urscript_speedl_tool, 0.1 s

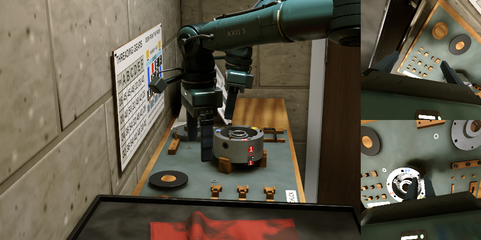R 117 370 1243, -17 99 1, 6 0 100, 17. L 28 338 923, 0 100 0, -20 0 98, 108. Base. Camera 505, -1 30 96, 100 3 0

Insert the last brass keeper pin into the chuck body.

speedl(in_tool([0.222, 0.143, 0.037, 0.00, 0.00, 0.00]), a=5) # right
rq_move(217) # right
speedl(in_tool([0.000, 0.000, 0.000, 0.00, 0.00, 0.00]), a=5) # left
rq_move(4) # left
set_base([0.000, 0.000, 0.00])
